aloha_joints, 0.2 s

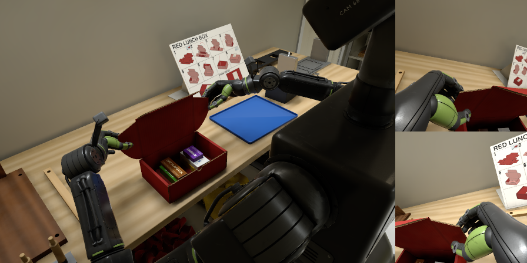R joints 38 56 -40 107 67 -35 67, 548 -167 976, 16 83 -54, 98 -18 2, 25, tips 15 27 124, 21 67 125, 4 67 126, -12 67 122, -27 69 109. L joints 29 30 -10 100 64 -63 44, 563 154 972, 8 -83 -55, -100 -10 0, 23, tips 15 -28 124, 21 -66 125, 4 -66 125, -12 -67 121, -27 -69 109. Torso joints 401. Base. Camera -85 441 1482, 61 -54 -58, -67 -74 -3
[0.501, 0.528, -0.178, 1.753, 1.114, -1.091, 0.760, 0.24, 0.015, -0.028, 0.124, 0.021, -0.066, 0.125, 0.004, -0.066, 0.125, -0.012, -0.067, 0.121, -0.027, -0.069, 0.109, 0.671, 0.982, -0.703, 1.872, 1.171, -0.612, 1.170, 0.26, 0.015, 0.027, 0.124, 0.021, 0.067, 0.125, 0.004, 0.067, 0.126, -0.012, 0.067, 0.122, -0.027, 0.069, 0.109, 0.401, 0.000, 0.000, 0.000]

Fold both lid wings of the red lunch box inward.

[0.502, 0.528, -0.178, 1.753, 1.114, -1.091, 0.760, 0.23, 0.015, -0.030, 0.124, 0.021, -0.064, 0.125, 0.004, -0.064, 0.125, -0.012, -0.065, 0.121, -0.027, -0.066, 0.109, 0.671, 0.981, -0.703, 1.872, 1.169, -0.612, 1.172, 0.24, 0.015, 0.030, 0.124, 0.021, 0.064, 0.125, 0.004, 0.064, 0.126, -0.012, 0.064, 0.122, -0.027, 0.066, 0.109, 0.401, 0.000, 0.000, 0.000]
